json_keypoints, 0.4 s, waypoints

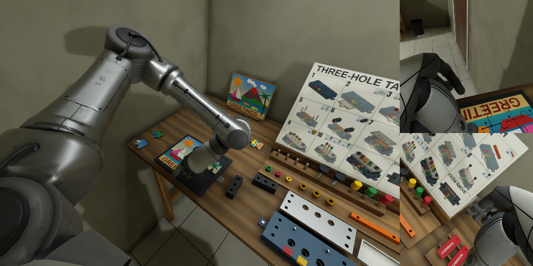R 479 -428 1048, 0 0 -100, 99 14 0, 104, tips 9 -10 133, 25 112 135, 7 113 135, -11 113 131. L 442 269 886, 11 54 -83, 98 -19 1, 32, tips 14 -17 123, 16 -83 124, 7 -47 76, -11 -44 68. Base. Head 28 42. Camera 128 37 1385, 66 35 -67, 47 -88 0
{"right": {"points": [478.6, -428.3, 1168.4, 417.6, -437.0, 1048.2, 540.1, -419.5, 1048.5], "thumb": [8.8, -10.0, 133.1], "index": [24.9, 112.3, 134.9], "middle": [6.5, 112.7, 135.3], "ring": [-11.4, 113.1, 131.3]}, "left": {"points": [429.0, 203.4, 985.8, 467.5, 263.7, 886.0, 416.8, 273.5, 885.7], "thumb": [14.1, -17.2, 123.2], "index": [16.2, -83.1, 124.0], "middle": [6.7, -47.0, 76.2], "ring": [-10.6, -44.4, 68.0]}, "base": [0.0, 0.0, 0.000], "head": [0.484, 0.729]}

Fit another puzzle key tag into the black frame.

{"right": {"points": [479.0, -428.0, 1168.8, 418.0, -436.8, 1048.7, 540.5, -419.4, 1048.9], "thumb": [8.8, -9.9, 133.1]}, "left": {"points": [429.8, 203.2, 993.3, 467.7, 263.6, 893.5, 417.6, 273.2, 893.3], "thumb": [14.4, -17.6, 123.2], "index": [16.1, -83.6, 124.0], "middle": [6.7, -47.0, 80.2], "ring": [-10.6, -43.3, 71.0]}}
